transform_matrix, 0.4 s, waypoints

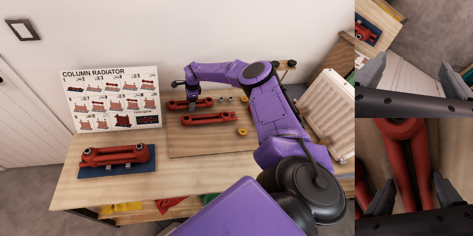R 595 -437 36, 0 0 -100, 90 -43 0, 67. L 469 372 461, 0 0 -100, 0 100 0, 94. Base. Head -33 52. Camera 113 -42 695, 52 -34 -78, -54 -84 0
right matrix: 0.434 0.901 0.002 0.595 0.901 -0.434 0.000 -0.437 0.001 0.002 -1.000 0.036; gripper: 0.067
left matrix: -1.000 0.000 0.000 0.469 0.000 1.000 0.001 0.372 0.000 0.001 -1.000 0.461; gripper: 0.094
base: 0.000 0.000 0.000
head: -0.575 0.902

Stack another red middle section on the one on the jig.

right matrix: 0.443 0.897 0.004 0.594 0.897 -0.443 -0.001 -0.438 0.001 0.004 -1.000 0.035; gripper: 0.044
left matrix: -1.000 0.000 0.000 0.469 0.000 1.000 0.000 0.372 0.000 0.000 -1.000 0.459
head: -0.572 0.901
